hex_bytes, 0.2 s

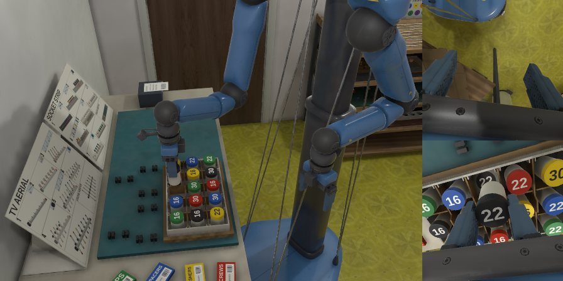R -154 886 975, 0 100 1, -3 -1 100, 43. L 298 925 874, 0 100 0, 54 0 -84, 94. Base. Camera 1042, -2 62 78, 100 3 0

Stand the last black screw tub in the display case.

7DC77E8A780880677EA95800800800800800800000800800800
